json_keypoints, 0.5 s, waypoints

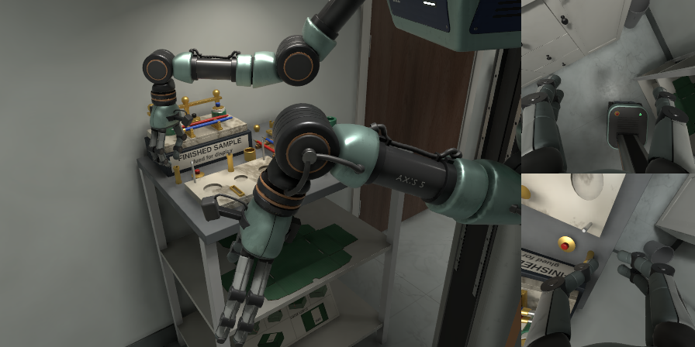R 604 -298 102, 7 0 -100, 54 84 4, 26, tips 0 -22 145, 12 21 147, -12 21 147. L 428 241 143, 42 0 -91, 0 -100 0, 126, tips 0 75 145, 12 -74 147, -12 -74 147. Base. Camera 386 656 534, -1 -89 -46, -100 5 -6
{"right": {"points": [596.1, -297.9, 222.2, 591.7, -317.5, 101.7, 616.7, -278.4, 103.3], "thumb": [0.0, -22.5, 145.3], "index": [11.5, 20.9, 146.7], "middle": [-11.5, 21.3, 146.6]}, "left": {"points": [377.7, 241.1, 251.5, 428.3, 167.5, 143.1, 428.5, 313.6, 142.4], "thumb": [0.0, 75.1, 145.4], "index": [11.5, -74.1, 146.5], "middle": [-11.5, -74.1, 146.5]}, "base": [0.0, 0.0, 0.000]}

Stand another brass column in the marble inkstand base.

{"right": {"points": [599.4, -297.3, 220.9, 595.1, -316.7, 100.3, 620.1, -277.5, 102.1], "index": [11.5, 21.3, 146.6], "middle": [-11.5, 21.3, 146.5]}, "left": {"points": [381.3, 241.9, 250.1, 431.6, 168.5, 141.4, 431.7, 314.6, 140.9]}, "base": [0.0, -0.3, 0.000]}
